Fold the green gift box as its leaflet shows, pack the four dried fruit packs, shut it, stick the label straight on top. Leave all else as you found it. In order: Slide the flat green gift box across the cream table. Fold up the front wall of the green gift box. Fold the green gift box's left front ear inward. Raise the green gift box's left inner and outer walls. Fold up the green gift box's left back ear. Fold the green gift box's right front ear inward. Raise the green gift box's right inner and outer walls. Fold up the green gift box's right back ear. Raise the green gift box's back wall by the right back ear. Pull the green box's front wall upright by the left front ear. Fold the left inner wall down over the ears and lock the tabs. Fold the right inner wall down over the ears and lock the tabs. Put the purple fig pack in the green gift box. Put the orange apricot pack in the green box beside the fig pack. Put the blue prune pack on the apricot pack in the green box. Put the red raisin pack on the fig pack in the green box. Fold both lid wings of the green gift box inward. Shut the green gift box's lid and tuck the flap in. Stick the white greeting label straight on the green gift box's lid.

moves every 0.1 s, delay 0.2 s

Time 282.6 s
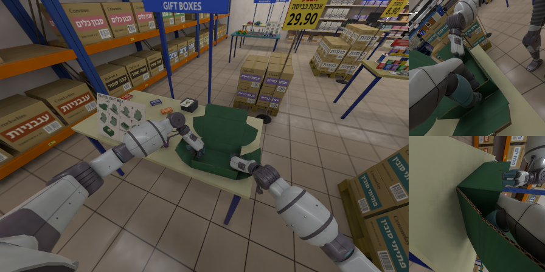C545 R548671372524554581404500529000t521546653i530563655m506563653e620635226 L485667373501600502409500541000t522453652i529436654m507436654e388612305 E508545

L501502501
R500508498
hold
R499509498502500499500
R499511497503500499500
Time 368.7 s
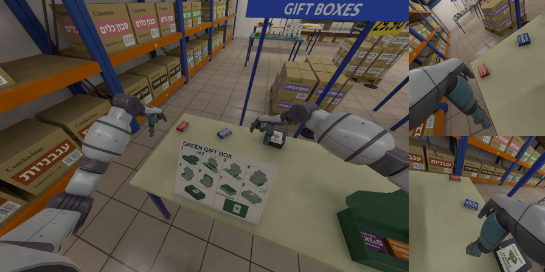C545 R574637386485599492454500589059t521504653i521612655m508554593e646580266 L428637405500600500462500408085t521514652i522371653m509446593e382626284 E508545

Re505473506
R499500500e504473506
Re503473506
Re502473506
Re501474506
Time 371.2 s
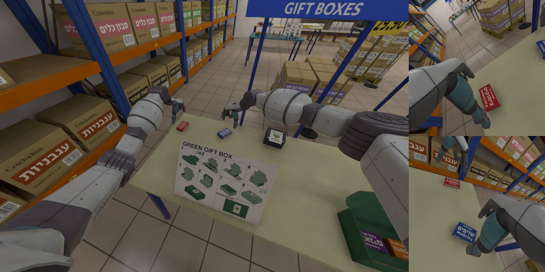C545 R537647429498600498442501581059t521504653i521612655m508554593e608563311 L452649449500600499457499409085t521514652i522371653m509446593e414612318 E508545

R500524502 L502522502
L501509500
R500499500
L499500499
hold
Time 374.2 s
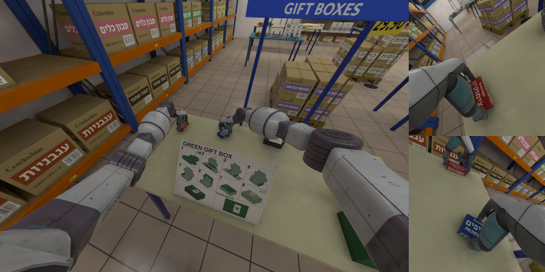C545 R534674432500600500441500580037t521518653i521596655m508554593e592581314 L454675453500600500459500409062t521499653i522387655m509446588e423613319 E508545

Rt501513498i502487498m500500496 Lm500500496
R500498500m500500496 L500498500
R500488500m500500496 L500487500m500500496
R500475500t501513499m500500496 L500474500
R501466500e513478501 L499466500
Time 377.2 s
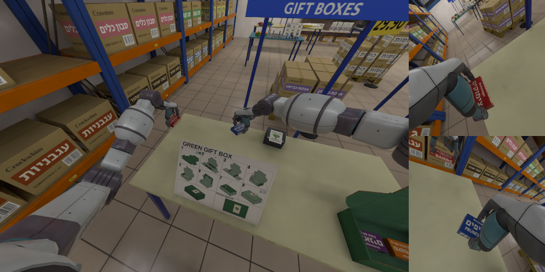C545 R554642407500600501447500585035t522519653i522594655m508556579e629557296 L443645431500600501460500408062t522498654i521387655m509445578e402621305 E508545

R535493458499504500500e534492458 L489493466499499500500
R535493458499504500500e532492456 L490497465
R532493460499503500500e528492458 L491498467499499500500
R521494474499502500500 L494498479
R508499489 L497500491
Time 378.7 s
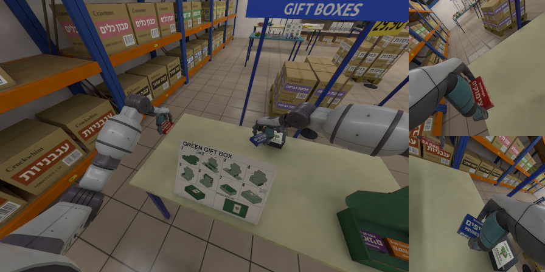C545 R575637381500600500454500589035t522519653i522594655m508556579e652551269 L437641411499600500462499407062t522498654i521387655m509445578e389627289 E508545

hold
Re501505498
Re501515496
Re501523494
Re500525493
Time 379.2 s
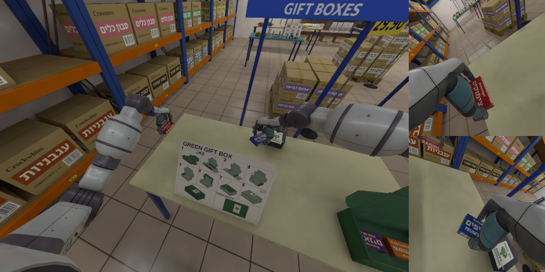C545 R575636381500600500454500589035t522519653i522594655m508556579e652552269 L437641411499600500462499408062t522498654i521387655m509445578e389627290 E508545

Re499525493
Re498525493 Lt500488501i502513501
Rt502513499i501488499e498526494
Re497526494
Re496526494
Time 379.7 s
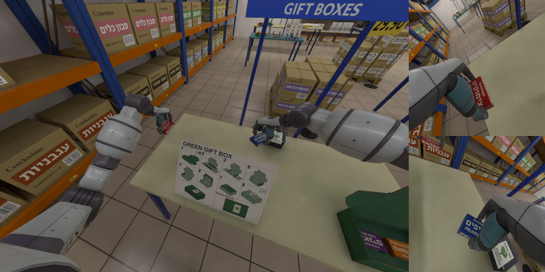C545 R575637381500600500454500589035t522519653i522594655m508556579e651564266 L437641411499600500462499408062t522498654i521387655m509445578e389627290 E508545

Re495525494
R500500500e494526495
Re493527495
Re492527495
Re491528495
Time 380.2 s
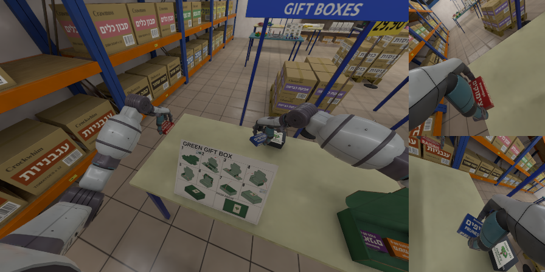C545 R575637381500600500454500589035t523520654i521595655m508556579e649577263 L437641410499600500462499408062t522499654i522387655m509445578e389627290 E508545

Re490529496
R500500500e488529496
Re487529496
Re485529496
Re483530497
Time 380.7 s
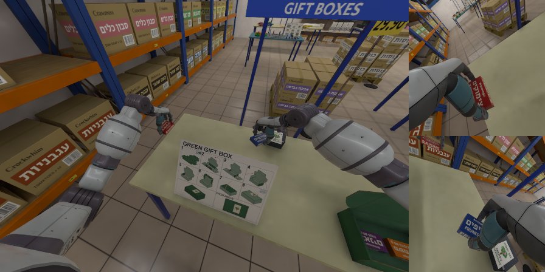C545 R574636381500600500454500589035t523520654i521595655m508556579e644591260 L437640411499600500462500408062t522499654i522387655m509445578e389627289 E508545

Re482530497
R500500500t500512498e480530498
Re482526499
hold
R500500500
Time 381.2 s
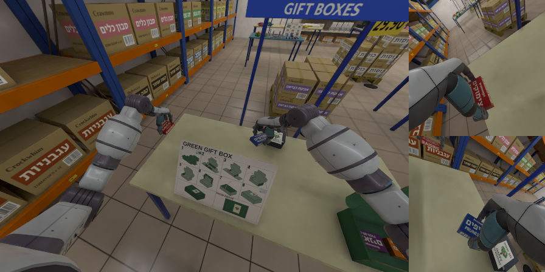C545 R575637381499600500454500589035t523520653i521595655m508556579e636606259 L437641411499600500462499408062t522499654i522387655m509445578e389627289 E508545

hold
hold
hold
R511500481500503500500 L496499486500499500500
R523501462500506500500 L493498473
R531501448501508500500 L490497463500499500500
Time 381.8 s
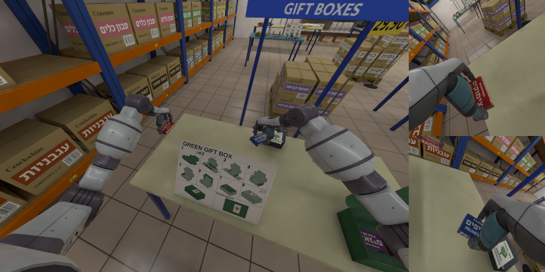C545 R575637381500600500454500589035t523520653i521595655m508556579e633609259 L437641410499600500462499407062t522498654i522387655m509445578e389627289 E508545

R530500447501508500500 L491496462500499500500
R529502450500508500500 L490498464500498500500
R528503452499508500500 L490500466
R528503452499508500500 L490500466499499500500
R527502451499507500500 L491499466499499500500
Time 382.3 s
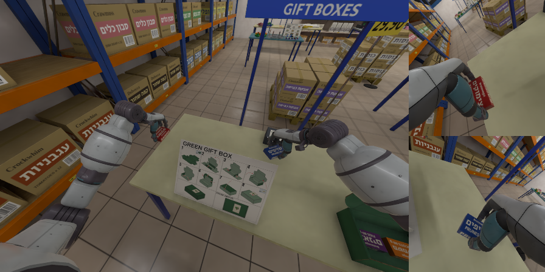C545 R589637357500600501466499594035t523520653i521595655m508556579e647604235 L432639393500600501464500407062t522498654i522387655m509445578e381630277 E508545

R524502453499507500500 L491498467
R521501457499506500500t499512498i502487498 L492498470499499500500
R516502463499505500500 L493499475499499500500
R512501471499504500500 L494500481
R509501476499503500500e514447483 L495500485
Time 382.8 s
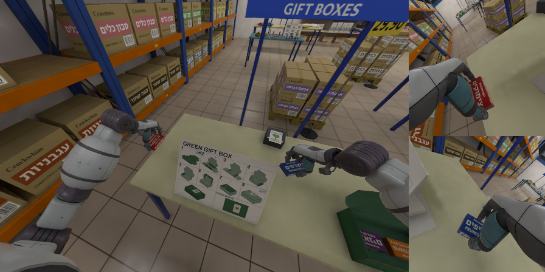C545 R601638334500600501478499598035t522519653i521594655m508556579e659585208 L428639377500600500466500406062t522498654i522387655m509445578e373631262 E508545

R509501477500503500500e514432492 L496500485
R509501477500503500500e514416500 L496499485500499500500t501487500i500513500
R506501478499503500500e509410512 L496500485
R505500481e502414518 L497499487
R506500481499502500500e498433512 L496499489
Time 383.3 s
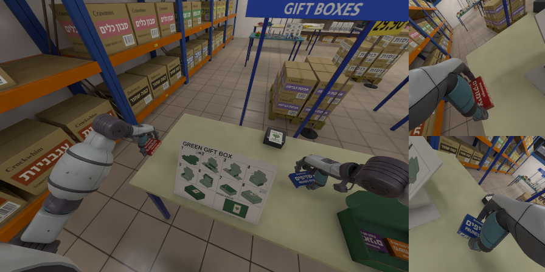C545 R606639321500600501484499599035t521519653i522594655m508556579e666554200 L426638368500600500467500406062t522499653i522387655m509445578e369631254 E508545

R506501480499502501500 L496501488499499500500
R507501480500503501500 L497500487
R509500476500503500500 L497498484
R512501465499505500500 L494498477e495501480
R514501459499505500500 L492498470500499501500
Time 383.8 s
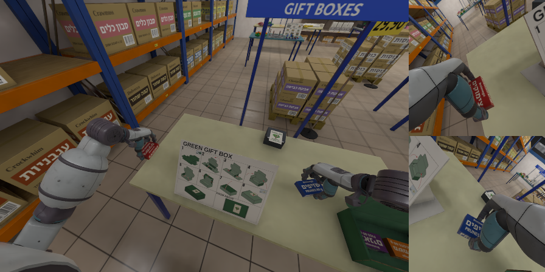C545 R609639311500600500488499599035t521519653i522594655m508556579e666523204 L424638362500600500468500405062t522499653i521387654m509445578e367631248 E508545

R509500470500504500500t502513499 L490499466
R503499487 L490497465500498500500
R500501498 L491499465
L492499466499499500500
L491499466499499501500
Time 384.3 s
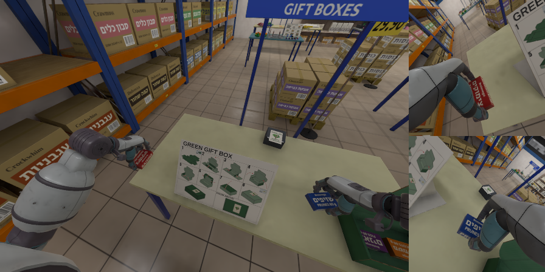C545 R613639298500600501494499600035t522519653i522594655m508556579e663511198 L420637347500600501470501405062t522499653i521387654m509445578e364631234 E508545

L491498468
L494499479499499500500
hold
hold
hold
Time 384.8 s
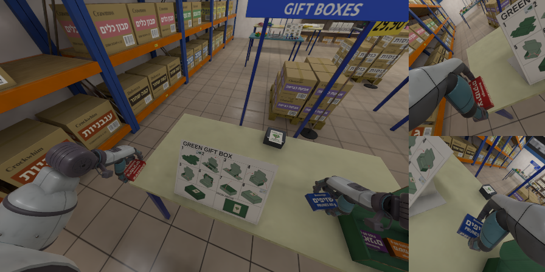C545 R613639298500600500494500600035t522519653i522594655m508556579e663511198 L416636333500600500471500404062t522499653i521387654m509445578e362629216 E508545

hold
hold
L500500499
R500500501 L499501500
R500501501
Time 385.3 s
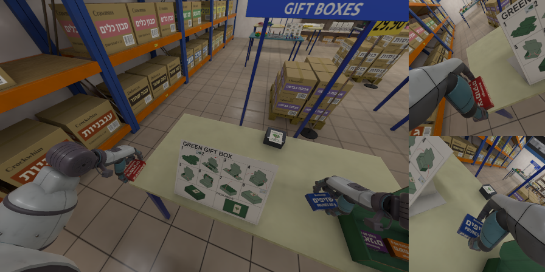C545 R613639298500600500494500600035t522519653i522594655m508556579e663511198 L416636333500600499471499404062t522499653i521387654m509445578e362629216 E508545

L500501501
R500500500
hold
hold
B500499500
B499497499
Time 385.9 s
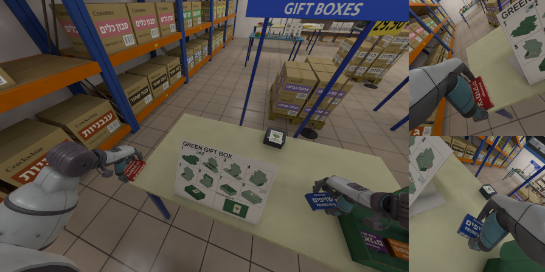C545 R613640298500600500494500600035t522519653i522594655m508556579e663511198 L416637333500600499471499404062t522499653i521387654m509445578e362629216 E508545

B497494497
B495490496
Lt499487501i501512501 B493487495
B492484494
B491481492
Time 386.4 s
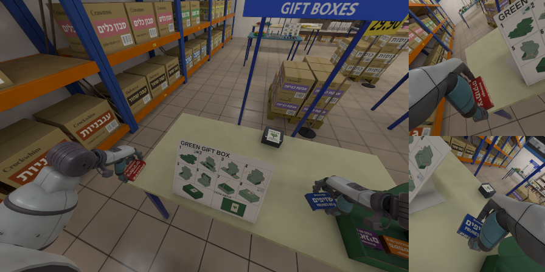C545 R613639298500600500494500600035t522519653i522594655m508556579e663511198 L416637333500600499471499404062t522499653i521387654m509445578e362629216 E508545

B489478491
B488475490
B486472489
B485470487
B484468486
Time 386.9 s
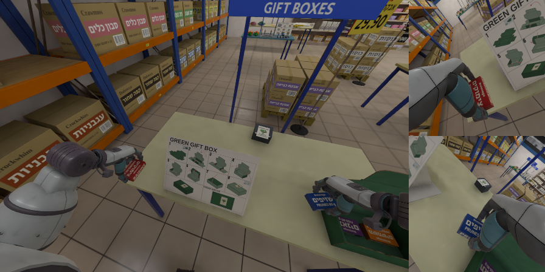C545 R613640298500600500494500600035t522519653i522594655m508556579e662511199 L416637333500600499471499404062t521498653i521387654m509445578e361629216 E508545

B483466486
B482464486
B481462485
B481461484
B480460483
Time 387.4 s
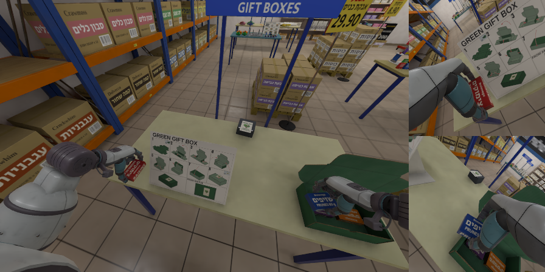C545 R613640298500600500494500600035t522519653i522594655m508556579e661511200 L416637333500600499471499404062t521498653i521387654m509445578e360629216 E508545

B480459483
B479458483
B479458483
Lt502488501i501513501 B479458483
B479458482
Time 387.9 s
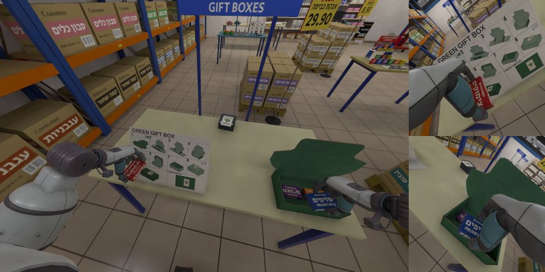C545 R613640298500600500494500600035t522519653i522594655m508556579e661511200 L416637333500600499471499404062t521498653i521387654m509445578e360629217 E508545

B479458483
B479458483
B480459484
B480460483
B481462484
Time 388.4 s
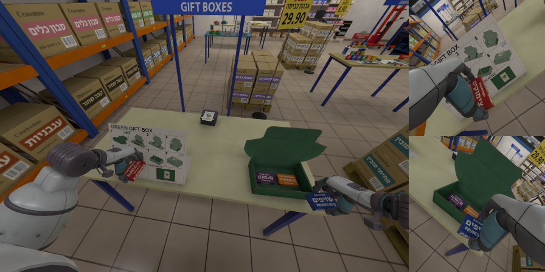C545 R613640298500600500494500600035t522519653i522594655m508556579e661511200 L416637333500600499471499404062t522499653i522387655m509445578e360629217 E508545

Lt499487501 B482464485
B483466486
B484467487
B485469488
B486472489
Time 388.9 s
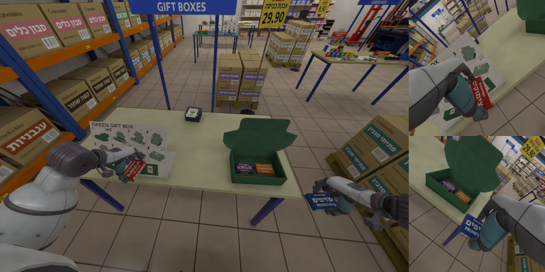C545 R613640298500600500494500600035t522519653i522594655m508556579e661511200 L416637333500600499471499404062t521499653i522387655m509445578e360629217 E508545

B487475489
B489477490
B490480492
B492483493
B493486494
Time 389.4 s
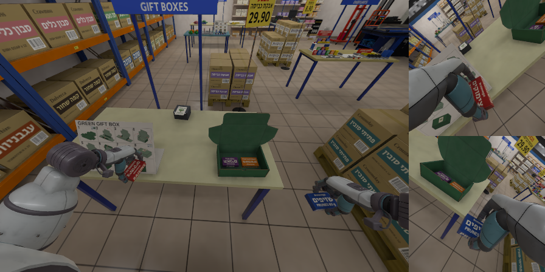C545 R613640299500600500494500600035t522519653i522594655m508556579e662511199 L416637333500600500471499404062t521499653i522387655m509445578e361629217 E508545

B495489496
B496493497
hold
hold
hold
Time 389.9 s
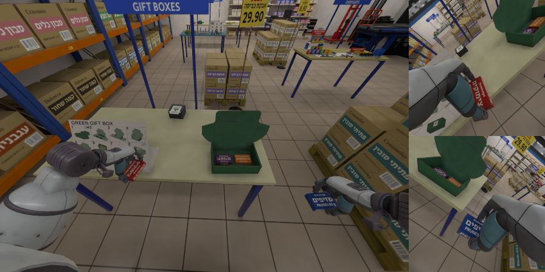C545 R613640299500600500494500600035t522519653i522594655m508556579e662511199 L416637333500600500471499404062t521499653i522387655m509445578e361629216 E508545

hold
hold
hold
Lt501487501
hold
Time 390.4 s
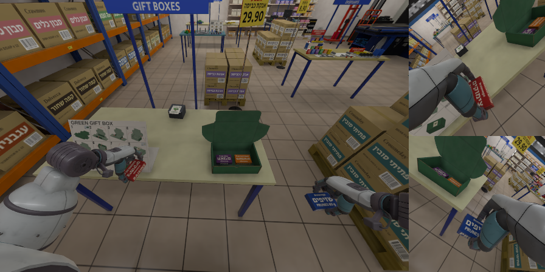C545 R613640298500600500494500600035t522519653i522594655m508556579e663511198 L416637333500600499471499404062t521499653i522387655m509445578e362629216 E508545

hold
R486500517 L510501504500499500500
R473501533500501500500 L520501508
R468503537 L523502511500499500500
R474502532 L520501510500499500500
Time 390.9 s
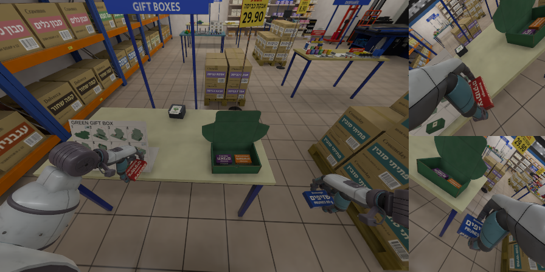C545 R610639303500600500494500600035t522519653i522594655m508556579e664513200 L419637334500600499472500404062t522499653i522387655m509445578e363630218 E508545

R478500527501501500500 L517501507500498500500
R477499527e496590501 L516501505
R475500529e489593509 L517501506
R473501532e484587519 L518501509501499499500
R471501536500501499500e479581530 L521501511501498499500
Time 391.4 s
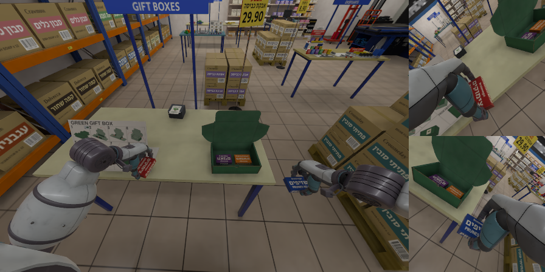C545 R597640318500600500496500600035t522519653i522594655m509556579e666553202 L428638338500600499474499403062t522499654i522387655m509445578e366633227 E508545

R468502539e474576539 L523503511
R465500542501501500500 L525502510500498500500
R464500542501501500500 L525502510500498500500
R463501542 L526502511500498500500
R464501543500501500500 L526502511500498499500
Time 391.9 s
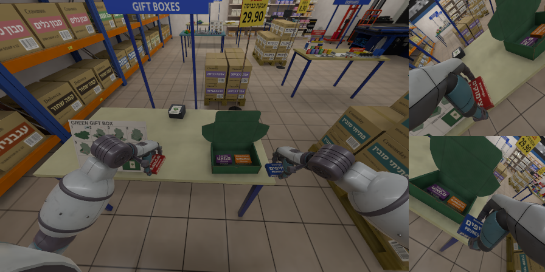C545 R581641337500600500497500600035t522519653i522594655m508556579e655593217 L439639343500600500477500403062t522499654i522387655m509445578e372638236 E508545

R464502543500502500500 L526502511
R465503542 L526502511500498500500
R466507540 L526502511501498500500
R470513538 L526502511
R478525531501501500500 L526502510500498499500
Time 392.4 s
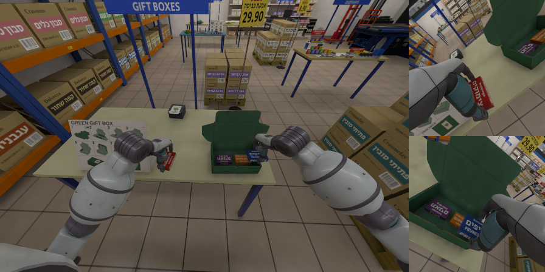C545 R563642358500600499499501600035t522519653i522594655m508556579e637614244 L452640348500600500481499402062t522499654i522387655m509445578e382642247 E508545

R487533523e482513511 L526501510
R496538514 L526501510500498500500
R500535509 L526502511501498500500
R502531505 L526502511501498500500
R501526502 L525502510
